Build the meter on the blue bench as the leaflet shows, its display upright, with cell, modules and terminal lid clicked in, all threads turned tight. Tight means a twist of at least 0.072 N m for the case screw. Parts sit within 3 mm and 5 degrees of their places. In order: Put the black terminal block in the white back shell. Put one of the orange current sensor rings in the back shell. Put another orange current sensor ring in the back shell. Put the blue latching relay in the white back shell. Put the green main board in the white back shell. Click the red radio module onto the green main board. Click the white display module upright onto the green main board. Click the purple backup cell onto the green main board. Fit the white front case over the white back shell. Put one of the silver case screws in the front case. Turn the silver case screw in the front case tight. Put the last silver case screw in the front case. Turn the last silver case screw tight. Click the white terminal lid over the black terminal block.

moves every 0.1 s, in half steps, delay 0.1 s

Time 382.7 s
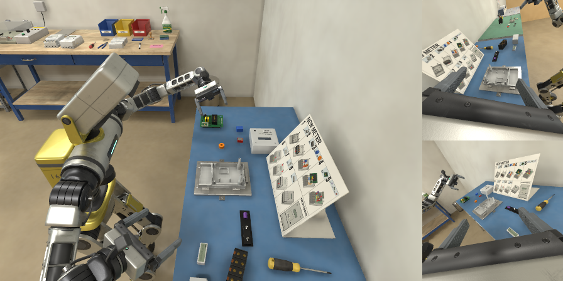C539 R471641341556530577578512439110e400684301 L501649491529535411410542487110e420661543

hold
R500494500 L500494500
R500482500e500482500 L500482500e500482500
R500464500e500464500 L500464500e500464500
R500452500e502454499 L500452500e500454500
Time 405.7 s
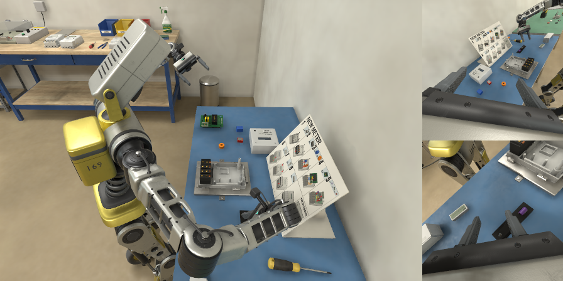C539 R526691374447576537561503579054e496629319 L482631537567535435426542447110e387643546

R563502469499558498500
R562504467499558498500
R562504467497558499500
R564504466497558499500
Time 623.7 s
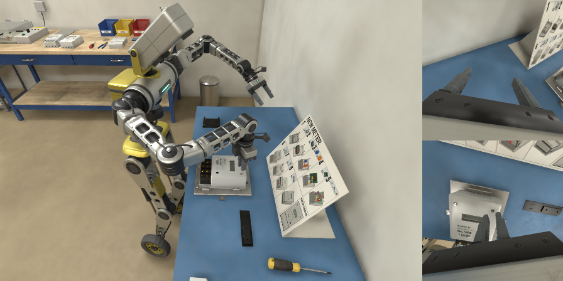C539 R531681433501600500548500412015e469636396 L571669543558565451435500424090e488620619

hold
R500502500500500500500
hold
R499500494500502500540
R492502475497516495540
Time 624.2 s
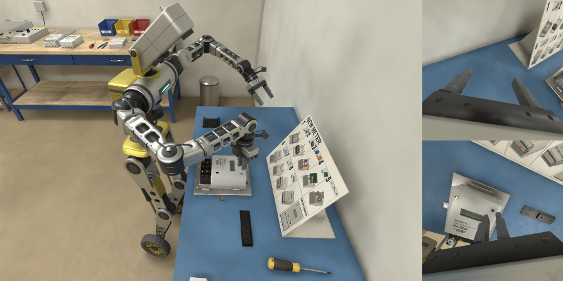C539 R530681432501600500556500417015e469635396 L571669543558565451435500424090e488620619

R484504449493530488540
R477506430491540485530
R472506419490546483500
R472506414489550481500
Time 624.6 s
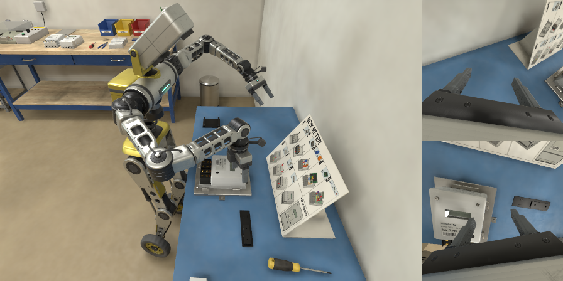C539 R527682421509599494534491407077e462636390 L571669543558565451435500424090e488620619

R470508411488552479500
R469508409488554479500
R468506407488554479500
R468506407488552479500
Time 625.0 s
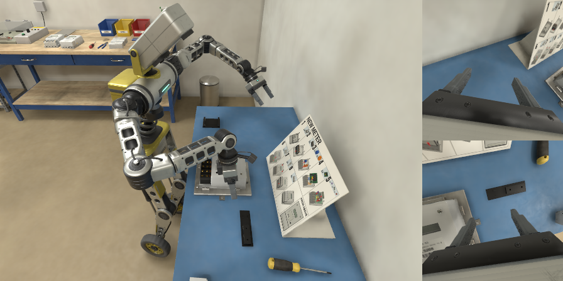C539 R520683402518596480494480402077e447636382 L571669543558565451435500424090e488620619

R468506407488552479500
R466506408488554479500
R466504408488554479500
R466504408489552481500
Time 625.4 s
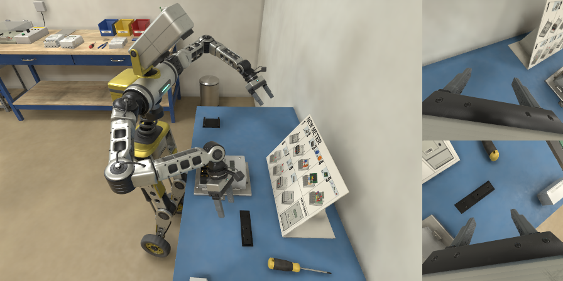C539 R513684382521590463454476415077e435636378 L571669543558565451435500424090e488620619

R466504408488552479500
R463506408488552479500
R462506409488554479500
R462506409488554479500e477494497
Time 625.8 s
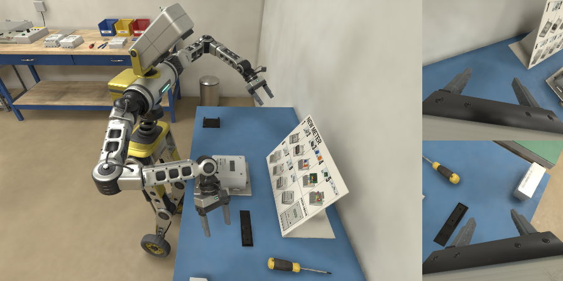C539 R505685362517584448422480441077e426636376 L571669543558565451435500424090e488620619

R463506411488552479500e487494498
R463504411488552479500
R462504413489552481500
R463504419490548483500
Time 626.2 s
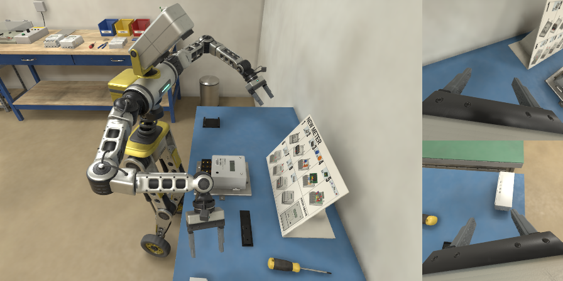C539 R497687343506577436403490478077e422635376 L571669543558565451435500424090e488620619

R469504432491540485500
R479502454493528488500
R489502474494516494500
R495502487496508498500
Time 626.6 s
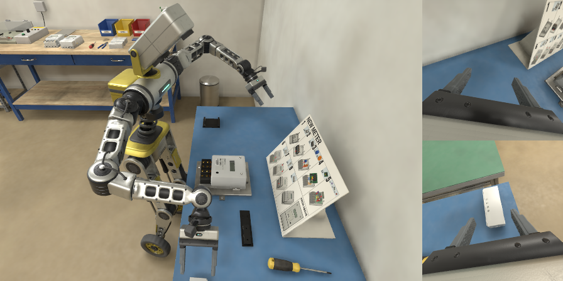C539 R491687330496573431400499505077e423636376 L571669543558565451435500424090e488620619

R497502495
R499500498500502500500
hold
hold
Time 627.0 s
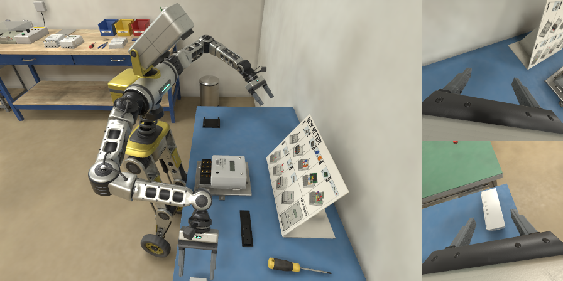C539 R491687329495572431400500507077e423636376 L571669543558565451435500424090e488620619

hold
hold
R501514478500498500500
R502530457
R502542445500498500500
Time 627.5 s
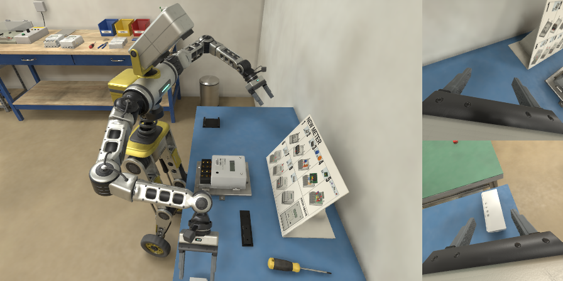C539 R491689326495572431400500507077e424637376 L571669543558565451435500424090e488620619

R503544447
R501542460500498500500
R501538474
R502526487
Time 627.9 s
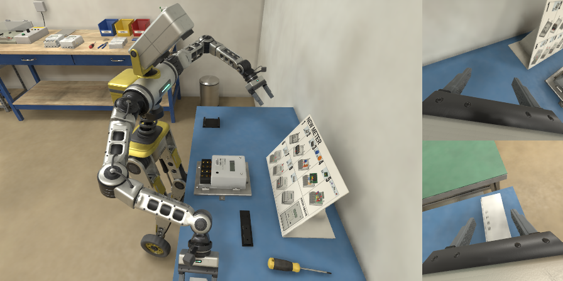C539 R491698316496572431400500506077e428640377 L571669543558565451435500424090e488620619

R502512496
R500502500
hold
hold
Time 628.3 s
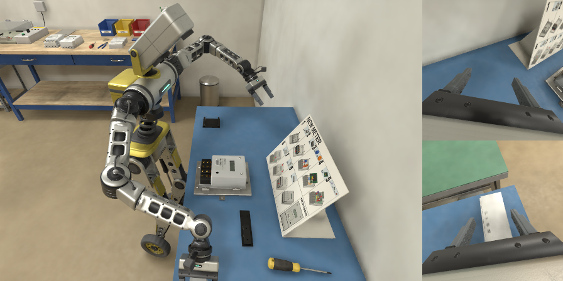C539 R492701315496572431400500506077e429641377 L571669543558565451435500424090e488620619

hold
R500500500500498500460
R500500500500498500460
R500500500500500500460
R500502500502500499490
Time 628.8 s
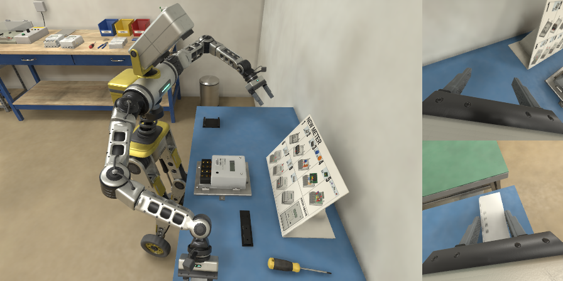C539 R491701315496572431400500505052e429641377 L571669543558565451435500424090e488620619

R500500500502500499490
R500502500500500500490
R500502500500500500490
hold
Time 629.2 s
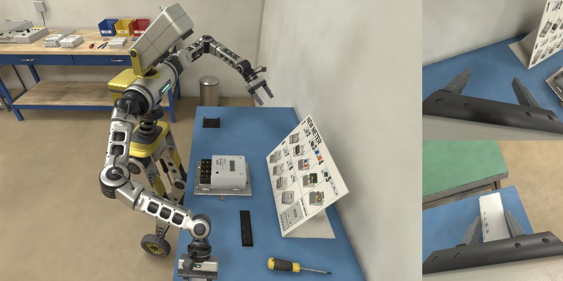C539 R491701315497572431400500505050e428641377 L571669543558565451435500424090e488620619

hold
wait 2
R502470499500494500500
R504438500500486500500
R504412500500478500500
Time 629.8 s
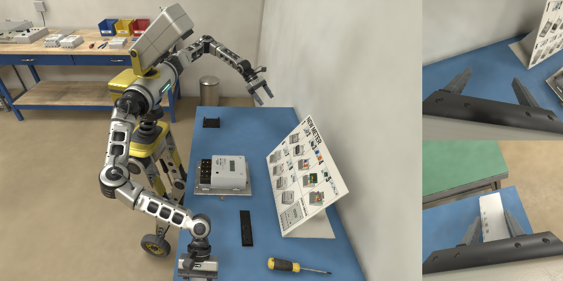C539 R492699315498572431400500503050e427640377 L571669543558565451435500424090e488620619

R505404504500468500500
R506404517500458500500
R507416538500450500500
R507438559500446500500
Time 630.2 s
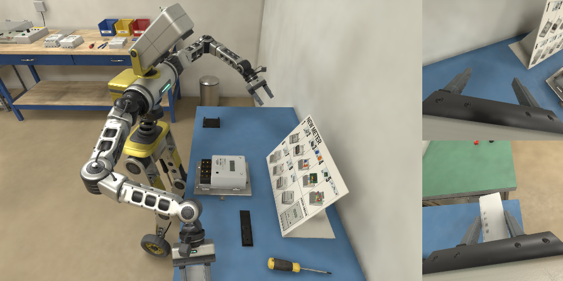C539 R493679316514572432402500481050e417633375 L571669543558565451435500424090e488620619

R508460575502444499500
R508482586502444499500
R507494596500444500500
R505500602500442500500
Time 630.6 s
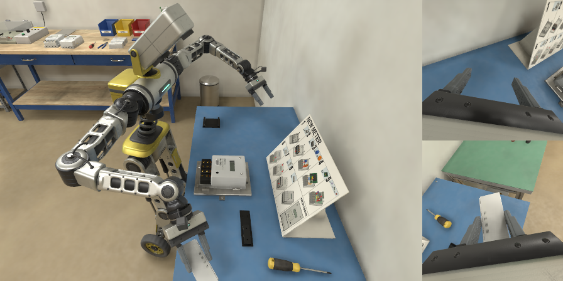C539 R494670331540572443418500443050e402627377 L571669543558565451435500424090e488620619

R505502602503442501500e453484514
R502502601503444501500e458490516
R502502601500444500500
R502504601500442500500
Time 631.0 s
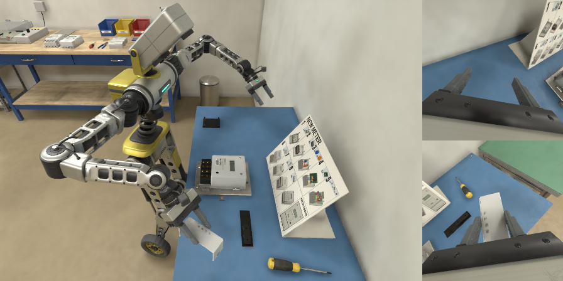C539 R495669353559572464448500415050e391623380 L571669543558565451435500424090e488620619

R502502601502442499500
R500500598502444499500
R500502598503444501500
R498502597501442502500
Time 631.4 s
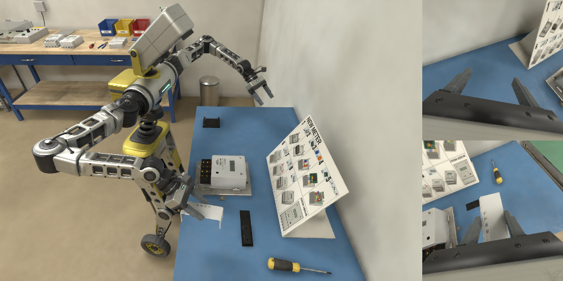C539 R495669374569572491487500401050e386620383 L571669543558565451435500424090e488620619

R497500595500442500500
R496500594500442500500
R496500594500442500500
R495500592500442500500
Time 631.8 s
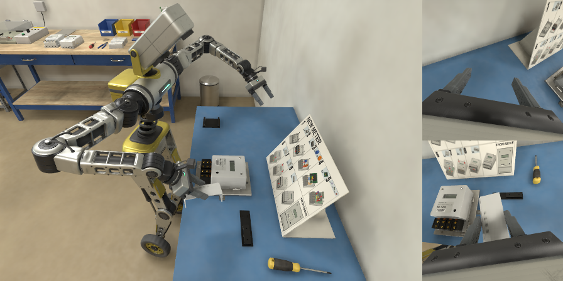C539 R494669395567572520529500404050e386621383 L571669543558565451435500424090e488620619

R494500590500444500500
R493500588502444499500
R491500587502444499500
R490500585500442500500
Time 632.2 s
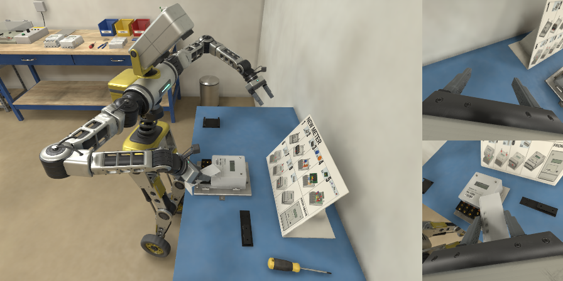C539 R493669414553572546565500424050e393624380 L571669543558565451435500424090e488620619

R489500583500442500500
R488502582500444500500
R487508580500444500500
R489520574500446500500e582522493
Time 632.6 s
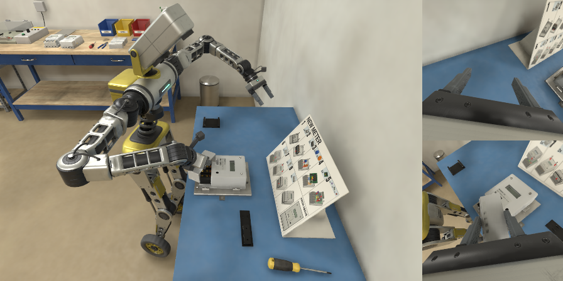C539 R491670432529572563591500458050e406628376 L571669543558565451435500424090e488620619

R490534564500448500500e580516497
R492542542500460500500e558518500
R493542520500476500500
R497530507500488500500
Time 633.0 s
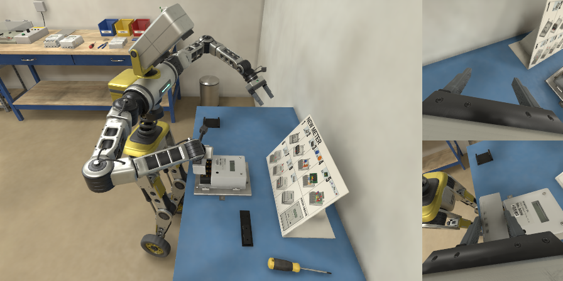C539 R489676446505572570600500494050e422633375 L571669543558565451435500424090e488620619

R498514501
R500506500
hold
hold
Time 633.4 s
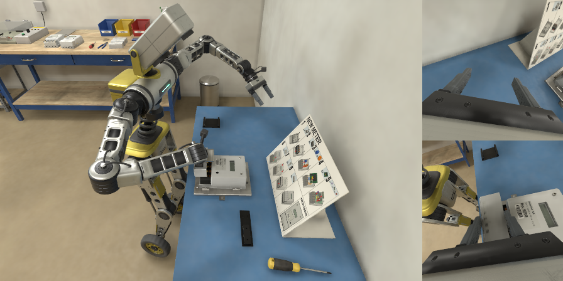C539 R488680447501572570600500499050e424634376 L571669543558565451435500424090e488620619

hold
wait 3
R503514501
R505528501
R503534501
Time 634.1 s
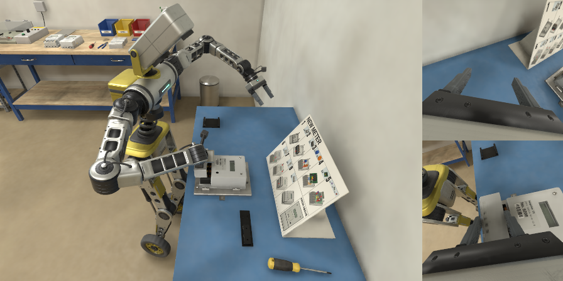C539 R489682447501572570600500499050e424635376 L571669543558565451435500424090e488620619

R500530500
R500528500
R500526500
R500528500
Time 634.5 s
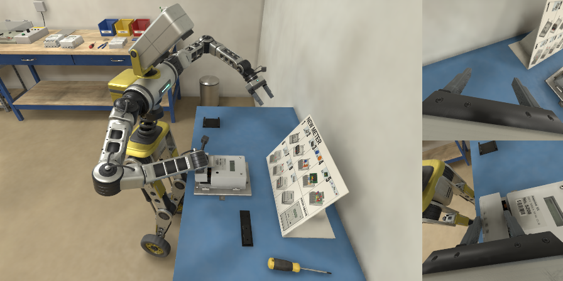C539 R489689447501572570600500499050e425637376 L571669543558565451435500424090e488620619

R500526500
R500516500
hold
hold
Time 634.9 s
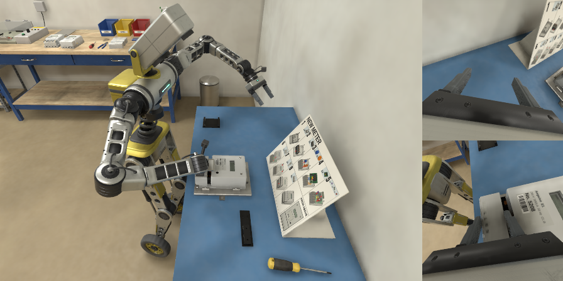C539 R489693447501572570600500499050e426638376 L571669543558565451435500424090e488620619

hold
hold
R500500500500500500510
R500500500500500500507
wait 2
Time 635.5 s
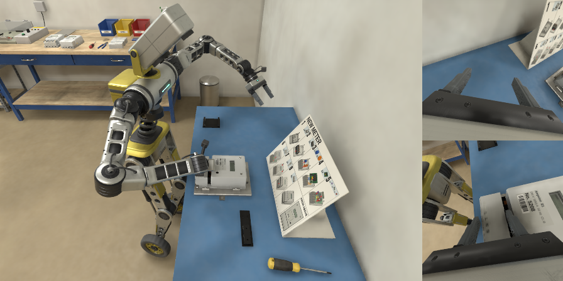C539 R489693447501572570600500499057e426638376 L571669543558565451435500424090e488620619

R500492500
R500478500
R500474500
hold
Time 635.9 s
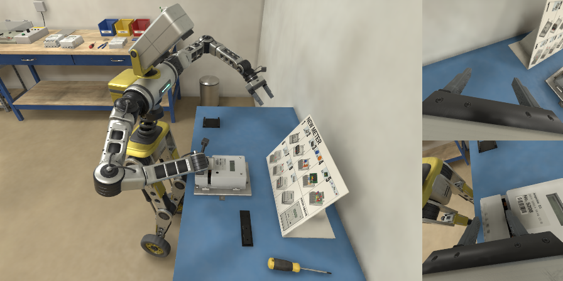C539 R489690447501572570600500499057e425638376 L571669543558565451435500424090e488620619

hold
hold
R475498501500500500460
R449498500500500500460
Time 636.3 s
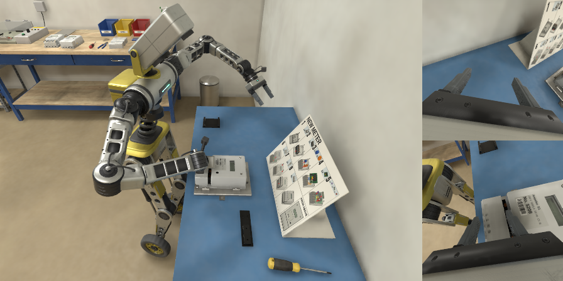C539 R488689447501572570600500499057e425637376 L571669543558565451435500424090e488620619

R441504498500502500460
R452512498500500500475
R479516501
R503518501
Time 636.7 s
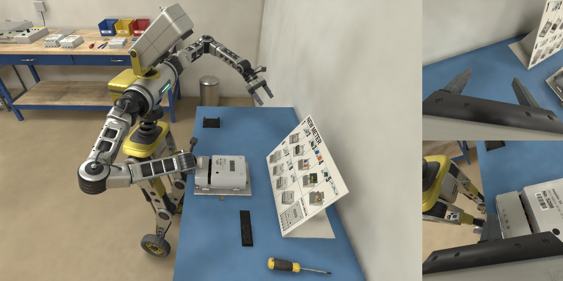C539 R478690447501572570600499499000e415634376 L571669543558565451435500424090e488620619

R519512500
R523504500
R522500498
R518498499
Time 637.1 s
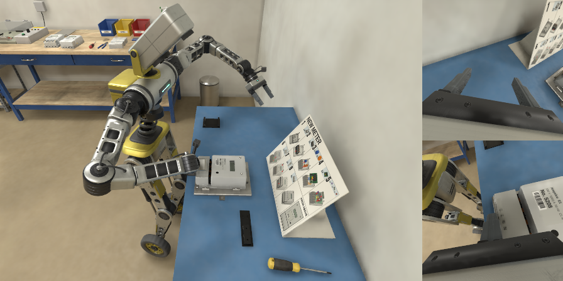C539 R481692447501572570600500499000e418636376 L571669543558565451435500424090e488620619

R507492500
R501486502
R514482501
R537482499
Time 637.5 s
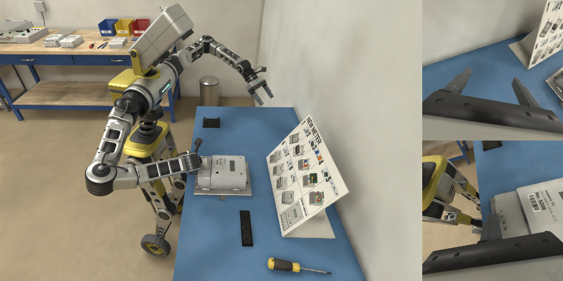C539 R483690447501572570600500499000e420636376 L571669543558565451435500424090e488620619

R548494499
R547506500e543506505
R529506499
hold
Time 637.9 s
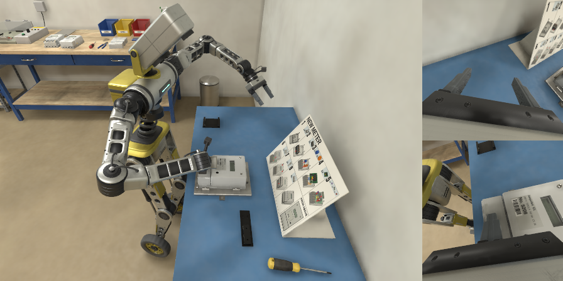C539 R492690447501572570600500499000e427638376 L571669543558565451435500424090e488620619

R500500500
hold
R500502500
R500506500
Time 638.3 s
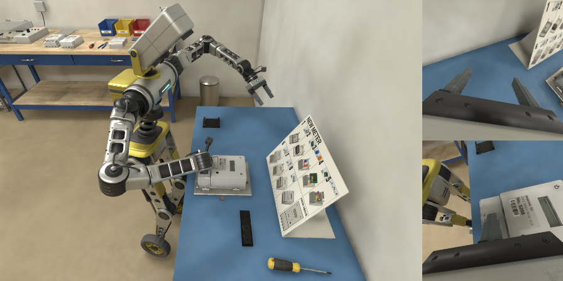C539 R493690447501572570600500499000e429638377 L571669543558565451435500424090e488620619

R500510500
R500512500
R500512500
R500516500
